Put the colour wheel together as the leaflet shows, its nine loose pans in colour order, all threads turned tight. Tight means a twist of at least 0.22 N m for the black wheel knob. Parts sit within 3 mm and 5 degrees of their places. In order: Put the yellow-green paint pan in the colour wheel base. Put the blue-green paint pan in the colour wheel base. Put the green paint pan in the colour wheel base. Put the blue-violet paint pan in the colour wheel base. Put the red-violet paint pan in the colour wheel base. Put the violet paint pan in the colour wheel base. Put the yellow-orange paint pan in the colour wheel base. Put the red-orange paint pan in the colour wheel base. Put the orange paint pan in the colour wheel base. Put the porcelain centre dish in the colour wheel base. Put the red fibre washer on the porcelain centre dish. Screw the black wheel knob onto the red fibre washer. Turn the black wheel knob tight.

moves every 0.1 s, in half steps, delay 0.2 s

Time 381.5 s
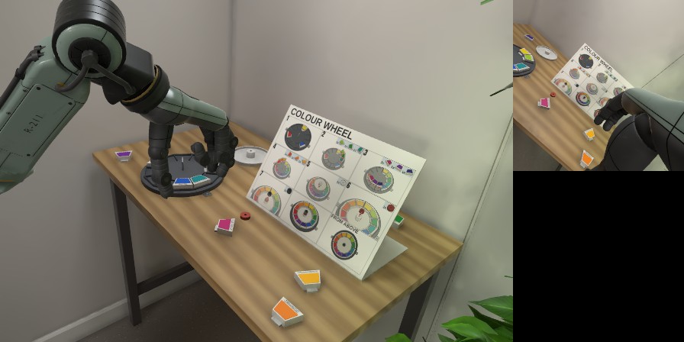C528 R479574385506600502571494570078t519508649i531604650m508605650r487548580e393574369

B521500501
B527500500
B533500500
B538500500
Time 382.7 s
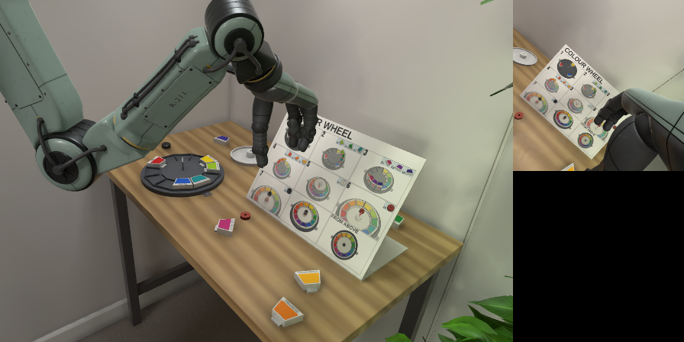C528 R521574417506600502571494570078t519508649i531604650m508605650r487548580e434574400

B564500500
B565500500
B564500500
B563500500
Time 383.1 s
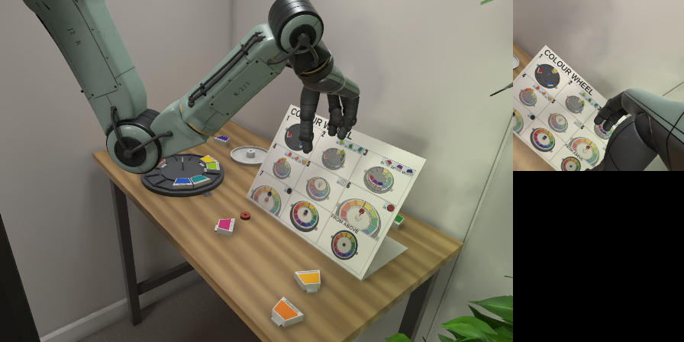C528 R541574432506600502571494570078t519508649i531604650m508605650r487548580e451574413

B561500500
B559500500
B557500500
B553500500
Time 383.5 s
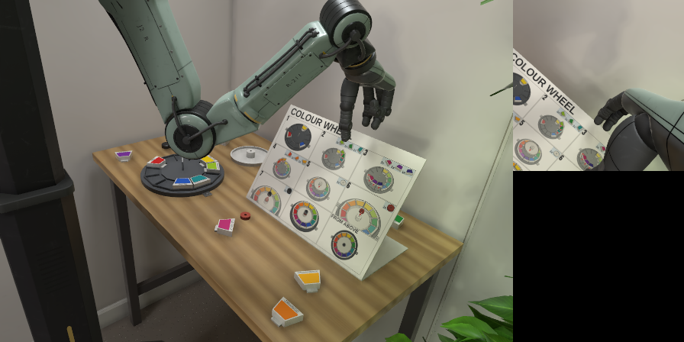C528 R565574451506600502571494570078t519508649i531604650m508605650r487548580e479574434

B549500500
B545500500
B540500500
B535500501
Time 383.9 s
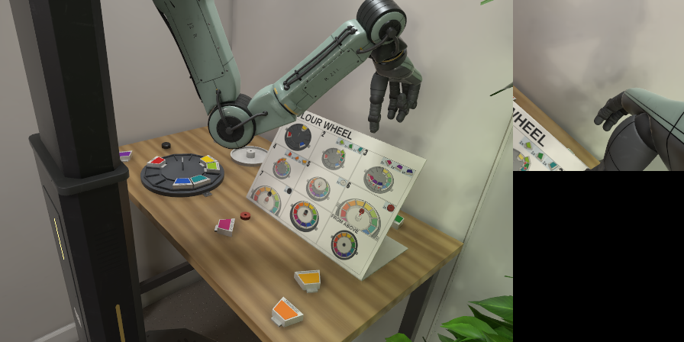C528 R581574463506600501571495570078t519508649i531604650m508605650r487548580e492574445

B530500501
B524500500
B517500500
B511500500
